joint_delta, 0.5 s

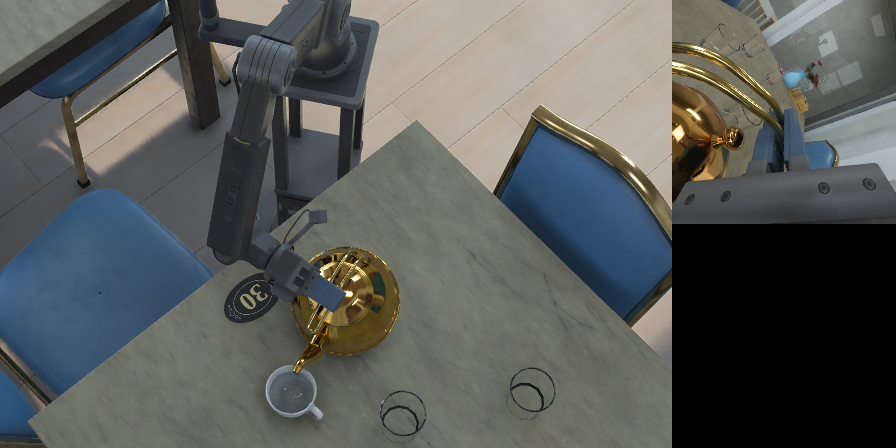R joints 7 48 97 102 79 -37, 493 129 967, 39 92 -3, 31 -10 95, 6. Camera 1130 232 2674, -41 -7 -91, -21 98 2

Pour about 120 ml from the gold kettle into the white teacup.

R482451673543531232494
